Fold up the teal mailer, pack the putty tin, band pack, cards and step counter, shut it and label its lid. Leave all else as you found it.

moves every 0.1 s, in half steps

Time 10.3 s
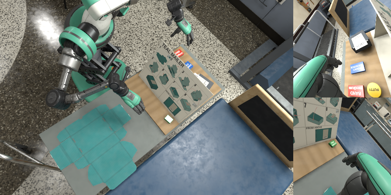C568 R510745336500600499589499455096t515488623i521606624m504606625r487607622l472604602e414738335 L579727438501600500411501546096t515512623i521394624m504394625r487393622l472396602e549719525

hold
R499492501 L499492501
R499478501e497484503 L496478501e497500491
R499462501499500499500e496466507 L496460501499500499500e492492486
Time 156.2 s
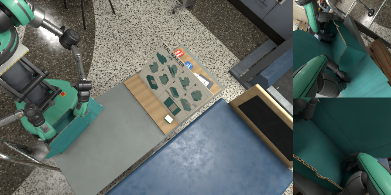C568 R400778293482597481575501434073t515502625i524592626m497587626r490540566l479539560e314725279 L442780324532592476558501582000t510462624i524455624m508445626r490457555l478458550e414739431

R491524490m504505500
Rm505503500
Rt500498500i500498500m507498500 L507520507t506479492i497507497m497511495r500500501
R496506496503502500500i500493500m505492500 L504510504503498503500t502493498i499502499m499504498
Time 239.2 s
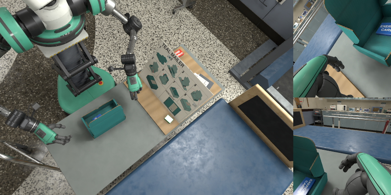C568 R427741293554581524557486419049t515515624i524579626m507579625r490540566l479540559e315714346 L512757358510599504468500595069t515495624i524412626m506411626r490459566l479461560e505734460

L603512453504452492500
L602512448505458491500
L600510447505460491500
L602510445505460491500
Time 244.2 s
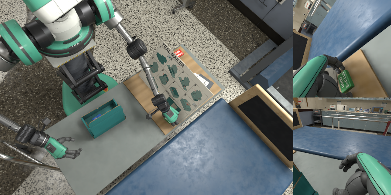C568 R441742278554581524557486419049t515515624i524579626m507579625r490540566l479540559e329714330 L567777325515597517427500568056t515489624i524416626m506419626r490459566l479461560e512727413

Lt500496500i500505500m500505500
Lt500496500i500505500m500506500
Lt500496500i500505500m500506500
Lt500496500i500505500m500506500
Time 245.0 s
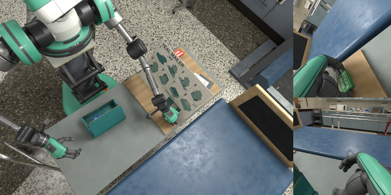C568 R441742278554581524557486419049t515515624i524579626m507579626r490540566l479540559e329714330 L567777324515597516427500568047t515486625i524424626m506424625r490459566l479461560e512727413

Li500507500
Lt500497500i500503499
Lt500492499i499504499m500503500r500500499l500500499
Lt501487498i499505498m500505499r500500497l500500497
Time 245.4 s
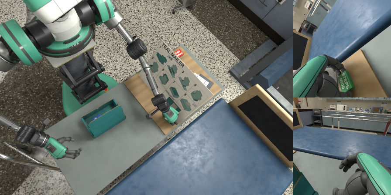C568 R441742278554581524557486419049t515515624i524579626m507579626r490540566l479540559e329714330 L567777325515597516427500568045t515486624i524426626m506425625r490459566l479461560e512727413

L500496500t501487499i499507499
L500488500t501488499i499508499m500506499r500500497l501500497
L489466506r500500497l501499497
L471436515498504501500
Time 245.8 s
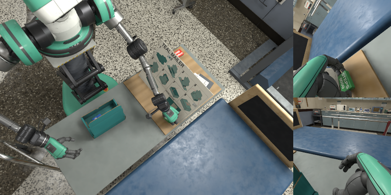C568 R441742277554581524557486419049t515515624i524579626m507579625r490540566l479540559e329714330 L567774325515597517427500568043t515485625i524426626m507426625r490460562l479461556e513727414

L445432530498510501500r500500497l500500498
L423454547498518504500r500499497l500500498
L409476559499522506500e512530587
L404484562499524506500r500499497l500499498
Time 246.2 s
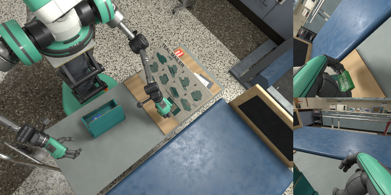C568 R441742278554581524557486419049t515515624i524579626m507579626r490540566l479540559e329714330 L552764334515598513435500576043t515485625i523426626m507426625r490459559l479460553e516733429

L402486563499524506500
L404486562498522507500
L404486562498522507500r500499499l500499499
L403486561499524506500
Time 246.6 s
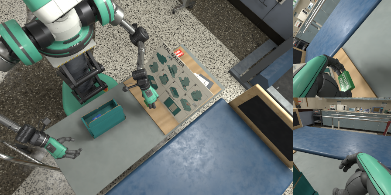C568 R441742278554581524557486419049t515515624i524579626m507579625r490540566l479540559e329714330 L531761347514599508448500586043t515485625i523426626m507426625r490458557l478459552e516737446

L401484559500532503500
L399482553498544501500e506488563
L395480544500560497500e512478554
L391478536501574494500
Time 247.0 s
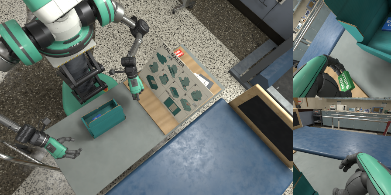C568 R441742278554581524557486419049t515515624i524579626m507579625r490540566l479540559e329714330 L510757358517598503478501597043t515485625i523426626m507426625r490458556l478458551e517735459

L389482520502576493500
L389488500502566493500
L395498476500548497500
L402508449500524500500
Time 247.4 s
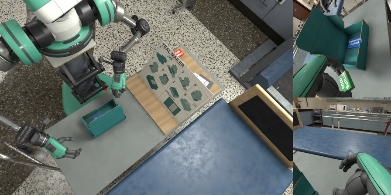C568 R441741278554581524557486419049t515515624i524579626m507579626r490540566l479540559e329714330 L487755358522597494524500597043t515485625i523426626m507426625r490458556l478458551e517735456

L419516429500508500500
L438520414
L466522405
L498522397
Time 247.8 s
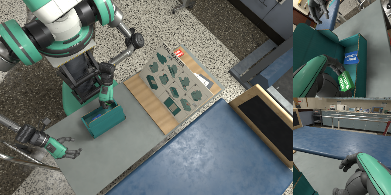C568 R441742278554581524557486419049t515515624i524579626m507579626r490540566l479540559e329714330 L474759340522597494528499596043t515485625i523426626m507426625r490458556l478458551e509742435

L514518418
L511508459
hold
hold
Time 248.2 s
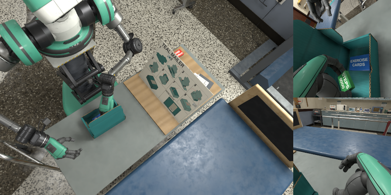C568 R441742277554581524557486419049t515515624i524579626m507579625r490540566l479540559e329714330 L476761329522597494528500596043t515485625i523426626m507426625r490458556l478458551e506741428

L501500502
L500516500
L501546502500502500500
L500568503
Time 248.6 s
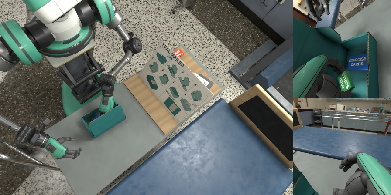C568 R441742277554581524557486419049t515515624i524579626m507579626r490540566l479540559e329714330 L476766329521597494528500596043t515485625i523426626m507426625r490458556l478458551e506742429

L498574504
L497560502
L498540501500502500500
L498522501
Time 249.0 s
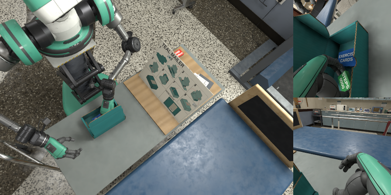C568 R441742278554581524557486419049t515515624i524579626m507579625r490540566l479540559e329714330 L475779330521597494529500596043t515485625i523426626m507426625r490458556l478458551e504745433

hold
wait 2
Lt501491499i500505499m499504499
Lt500497500i500502500m500501500
Lt500501500i500499500m500499500
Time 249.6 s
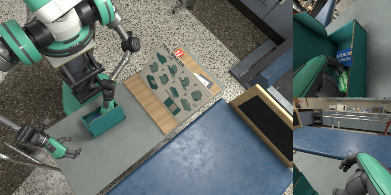C568 R441742278554581524557486419049t515515624i524579626m507579626r490540566l479540559e329714330 L475780330521597494529500596045t515486625i524426626m506426625r490458556l478458551e504745433

Lt500501500i500499500
Lt500502500i500498500m500498500
Lt500502500i500497500m500497500
Lt500505500i500493500m500493500r500501501l500501501
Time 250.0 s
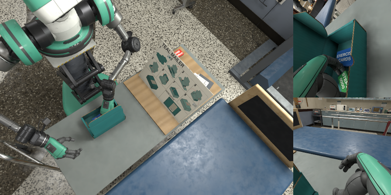C568 R441742278554581524557486419049t515515624i524579626m507579626r490540566l479540559e329714330 L475780330521597494529500596050t515488625i524423626m506423625r490458556l478458551e504745433

Lt500503500i500493500r500501504l500501504
Lt500501500l500501503
Lr500501507l501501506
L500494500
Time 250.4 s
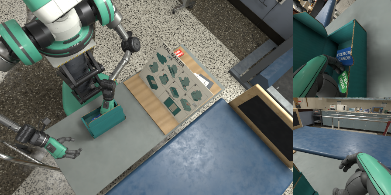C568 R441742278554581524557486419049t515515624i524579626m507579626r490540566l479540559e329714330 L475780330521597494529500596057t515490625i524417626m506418625r490459563l479460556e504745433

L500460503r500501505
L500424503l500500502
L498408504
L497412502
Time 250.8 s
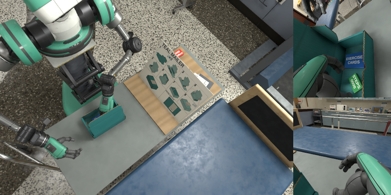C568 R441742278554581524557486419049t515515624i524579626m507579626r490540566l479540559e329714330 L475764331521597493529500596057t515490625i524417626m506418625r490460566l479460559e506743431

L497446502
L498480501
hold
hold
B499500500
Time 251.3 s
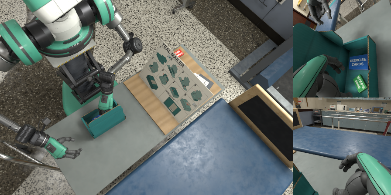C568 R441742278554581524557486419049t515515624i524579626m507579626r490540566l479540559e329714330 L475760331521597494529500596057t515490625i524417626m506418625r490460566l479460559e507741428

B490500500
B475500500
B462500500
B458500500
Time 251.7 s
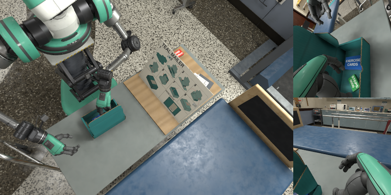C568 R436742284553581524558487419049t515515624i524579626m507579626r490540566l479540559e323714337 L469760337521598494529499596057t515490625i524417626m506418625r490460566l479460559e501741435

B463500500
B477500500
hold
hold
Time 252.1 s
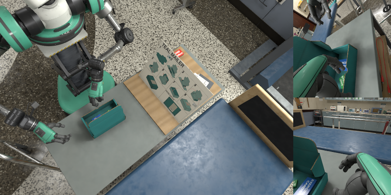C568 R427741294554581523557485419049t515515624i524579626m507579626r490540566l479540559e316714345 L461759347522597493529500596057t515490625i524417626m506418625r490460566l479460559e494741444

hold
hold
hold
hold
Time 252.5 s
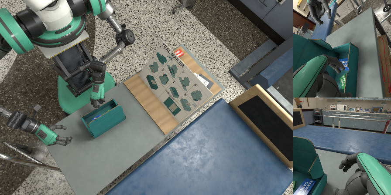C568 R429741292554581524557486419049t515515624i524579626m507579626r490540566l479540559e316714345 L462760346521597494529500596057t515490625i524417626m506418625r490460566l479460559e494741443

hold
hold
hold
hold
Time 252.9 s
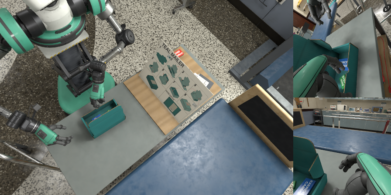C568 R429742292554581524557486419049t515515624i524579626m507579626r490540566l479540559e316714345 L462760346521598494529500596057t515490625i524417626m506418625r490460566l479460559e494741443

L539480520503494510500t500506500i500494500m500494500
L580462541505488519500t500507500i500493500m500492500
L598452551506486523500
L596452552503486523500
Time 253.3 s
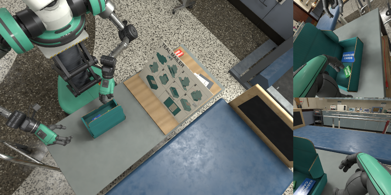C568 R429742292554581524557486419049t515515624i524579626m507579626r490540566l479540559e316714345 L475753353511599497523500597070t514496625i524411626m506411625r490460566l479460559e500739451

L589448552500486520500
L585442553498486514500
L579436555495486506500
L574434556491486502500
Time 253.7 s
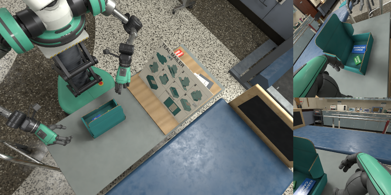C568 R428742292554581524557486419049t515515624i524579626m507579626r490540566l479540559e316714345 L493741364500600495512505599071t514497625i524410626m506410625r490460566l479460559e506733464

L574432556488486501500
L573432557488486501500
L571432556490486500500
L571432556490486500500e505476549
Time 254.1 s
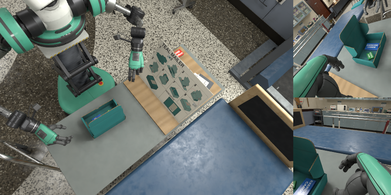C568 R429742292554581524557486419049t515515624i524579626m507579626r490540566l479540559e316714345 L508726376500599486502514599071t514497625i524410626m506410625r490460566l479460559e509727478

L573434557490488500500
L574438559490488500500
L578444561490488500500
L580452564493490501500
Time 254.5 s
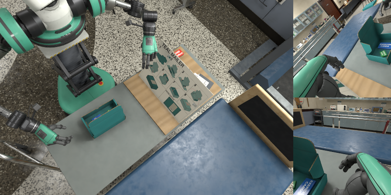C568 R429741292554581524557486419049t515515624i524579626m507579626r490540566l479540559e316714345 L524713389502598478493522597071t514497625i524410626m506410625r490460566l479460559e509723487

L583456567494490499500e493496521
L583458567493490498500
L583462567493490498500
L583464567494492499500
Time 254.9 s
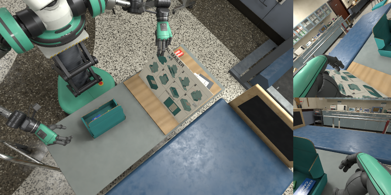C568 R428742292554581524557486419049t515515624i524579626m507579626r490540566l479540559e316714345 L542704403504596473486528595071t514497625i524410626m506410625r490460566l479460559e508722491

L584474569497490500500
L584488572500488500500
L582508573503488500500
L579524573504488499500
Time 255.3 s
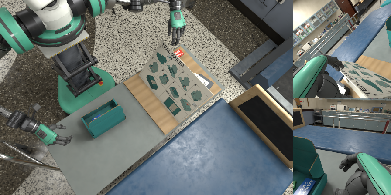C568 R429742292554581524557486419049t515515624i524579626m507579626r490540566l479540559e316714345 L560701418506596472479529593072t514497625i524410626m506410625r490460566l479460559e508719493

L578534571507486499500
L575542571508484501500
L568558564511484501500
L559574556513482500500
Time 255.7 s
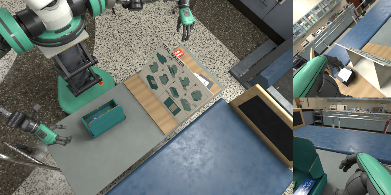C568 R429742292554581524557486419049t515515624i524579626m507579626r490540566l479540559e316714345 L576710433507597477469524592072t514497625i524410626m506410625r490460566l479460559e507719496

L548588546516480501500
L538596539517480499500
L531602534519480498500
L528604529520480497500
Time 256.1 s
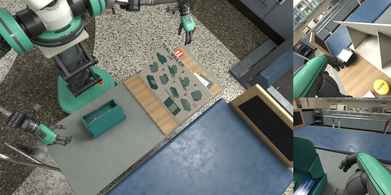C568 R429742292554581524557486419049t515515624i524579626m507579626r490540566l479540559e316714345 L585731443509599490455513589072t514497625i524410626m506410625r490460566l479460559e503723497

L519606521521482494500
L513608513521482491500
L502612503523484487500
L498604497523486484500
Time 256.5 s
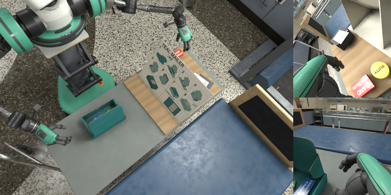C568 R429742292554581524557486419049t515515624i524579626m507579626r490540566l479540559e316714345 L589754447515599507444502583072t514497625i524410626m506410625r490460566l479460559e497730498

L495566496514490489500
L498522497
hold
hold
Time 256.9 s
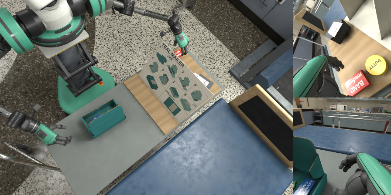C568 R429741292554581524557486419049t515515624i524579626m507579626r490540566l479540559e316714345 L588763446519597514441500580072t515497625i524410626m506410625r490460566l479460559e494733498

L498524504
L498548507
L499560506
L500554503
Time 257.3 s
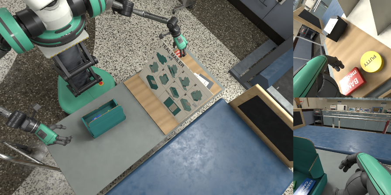C568 R428742292554581524557486419049t515515624i524579626m507579626r490540566l479540559e316714345 L588771447519597514441500581072t515497625i524410626m506410625r490460566l479460559e492735498

L500542503
L500528500
L500514500
hold
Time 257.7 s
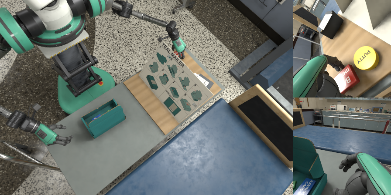C568 R428742292554581524557486419049t515515624i524579626m507579626r490540566l479540559e316714345 L588778447519597514441500581071t515497625i524410626m506410625r490460566l479460559e491737497

hold
Lt500496500i500503500m500505500
hold
Lm500505500
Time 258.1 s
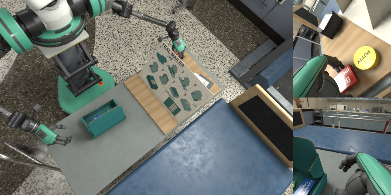C568 R428742292554581524557486419049t515515624i524579626m507579626r490540566l479540559e316714345 L588778447519597514441500581066t515493625i524411626m506414625r490460566l479460559e491737497

Lt500497500i500504500m500505500
Lt500497500m500505500
Lt500497500i500504500m500505500
Lt500497500i500504500m500505500
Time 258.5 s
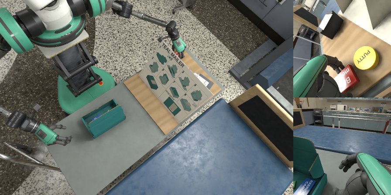C568 R428742292554581524557486419049t515515624i524579626m507579626r490540566l479540559e316714345 L588778447519597514441500581059t515490625i524414626m506419626r490460566l479460559e491737497

Lt500496500i500504500m500505500
Li500504500m500505500
Lt500496500i500504500m500505500
Lt500496500i500504500m500506500
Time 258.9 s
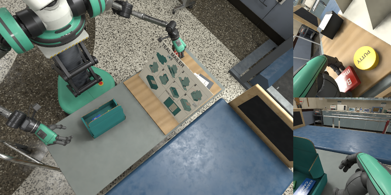C568 R428742292554581524557486419049t515515624i524579626m507579626r490540566l479540559e316714345 L588778447519597514441500581051t515487625i523417626m506425626r490460566l479460559e491737497

Lt500501500i500505500m500501500
hold
Li500505500
Li500505500
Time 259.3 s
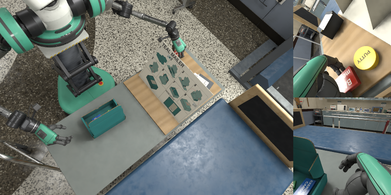C568 R428742292554581524557486419049t515515624i524579626m507579626r490540566l479540559e316714345 L588778447519597514441500581051t515489625i523421626m506425626r490460566l479460559e491737497

Li500505500
Li500506500
Li500506500
Li500506500
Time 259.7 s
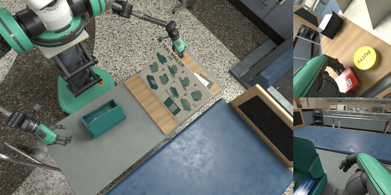C568 R428742292554581524557486419049t515515624i524579626m507579626r490540566l479540559e316714345 L588777447519597514441500581049t515489625i524425626m506425626r490460566l479460559e491737497

Li500507500
Lt500497499i500503499m500502499
Lt501492499i500504499m500504499r500500499l500500499
Lt501487499i500505499m500506499r500500497l500500497
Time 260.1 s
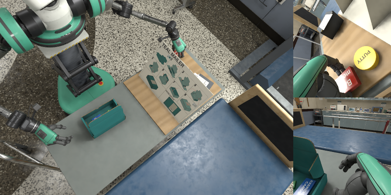C568 R428742292554581524557486419049t515515624i524579626m507579626r490540566l479540559e316714345 L588778447519597514441500580046t515488624i524426626m506426625r490460566l479460559e491737497

Lt501487499i499507499m500506499l501500497
L500496500t501487499i499508499m500507499r500500497
L500488500i499509498m500507498r500500497l501499498
L502460499500502500500l500500498
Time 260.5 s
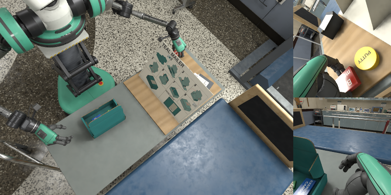C568 R429742292554581524557486419049t515515624i524579626m507579626r490540566l479540559e316714345 L588776447519597514441500581045t515487624i524427626m507427625r491460562l479460556e491737497

L504422495500506503500r500500497l500500498
L506394485495512506500i500507499r500500497l500500498
L510386474493520511500
L509390470490526513500r500499498l500499498
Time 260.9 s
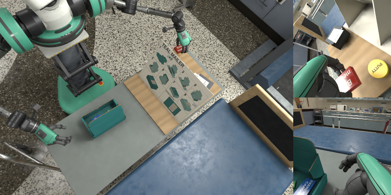C568 R428741292554581524557486419049t515515624i524579626m507579626r490540566l479540559e316714345 L589754443515598509450500587045t515487624i524427626m507428625r491460559l479460553e498729497

L503392468486528511500
L493392468483528508500
L485392468482528504500i499507499r499499499l500499499
L483392468481528502500
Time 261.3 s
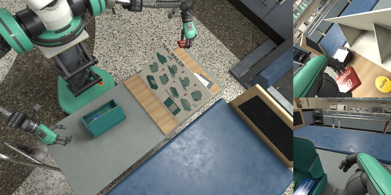C568 R429742292554581524557486419049t515515624i524579626m507579626r490540566l479540559e316714345 L587731436511599494470509595045t515487624i524427626m507428625r490459557l479459552e507720494

L480394465482528504500
L475400461482528506500r500499499l500500499
L467406455482532506500
L457414448482536506500
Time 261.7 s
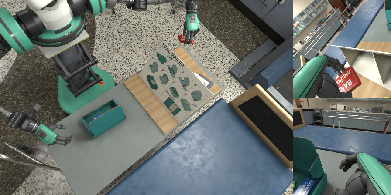C568 R429742292554581524557486419049t515515624i524579626m507579626r490540566l479540559e316714345 L581710426505598480492521597045t515487624i524427626m507428625r490458556l478458551e514712488

L446424441484536505500
L436442434488536504500
L426462431493538501500
L418482427498536497500
